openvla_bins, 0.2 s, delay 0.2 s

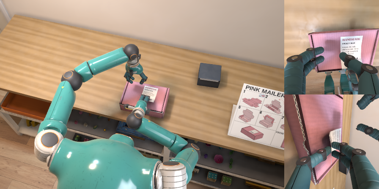R 19 32 1584, 23 -37 90, 11 -91 -40, 0, tips 0 -8 145, 12 7 146, -12 6 147. L -29 -72 1600, 9 53 84, 93 26 -27, 34, tips 0 26 145, 12 -25 147, -12 -25 146. Base. Camera 1459, -4 -54 -84

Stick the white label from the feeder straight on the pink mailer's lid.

128 128 128 128 128 128 0 128 128 128 128 128 128 128 128 128 137 131 129 127 127 130 70 128 128 128 128 128 128 128 128 128 128 128 128
